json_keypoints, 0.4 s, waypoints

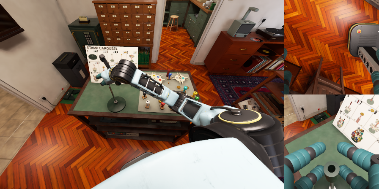R 553 -20 278, 75 33 -57, 41 -91 0, 14, tips 19 -15 131, 19 15 131, -19 16 131, -19 -17 131. L 292 450 398, 0 0 -100, 0 -100 0, 112, tips 19 66 131, 19 -66 131, -19 -66 131, -19 66 131. Base. Head -26 52. Camera 120 -31 623, 55 -27 -79, -44 -90 0
{"right": {"points": [462.4, -59.9, 346.4, 546.0, -4.6, 278.4, 559.7, -35.4, 278.5], "thumb": [18.7, -15.2, 130.8], "index": [18.6, 14.7, 130.7], "middle": [-18.6, 16.4, 131.3], "ring": [-18.6, -16.8, 131.3]}, "left": {"points": [292.6, 450.3, 518.1, 291.9, 384.6, 398.0, 292.2, 516.3, 398.3], "thumb": [18.6, 66.1, 131.0], "index": [18.6, -66.1, 131.0], "middle": [-18.6, -66.1, 131.0], "ring": [-18.6, 66.1, 131.0]}, "base": [0.0, 0.0, 0.000], "head": [-0.451, 0.916]}

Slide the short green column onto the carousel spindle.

{"right": {"points": [461.8, -60.4, 336.3, 545.3, -4.9, 268.3, 559.2, -36.2, 268.4], "thumb": [18.7, -14.9, 130.6], "index": [18.6, 15.1, 130.8], "middle": [-18.6, 9.4, 129.3], "ring": [-18.6, -8.7, 129.3]}, "left": {"points": [292.6, 450.3, 518.1, 291.9, 384.7, 397.9, 292.2, 516.4, 398.2]}}
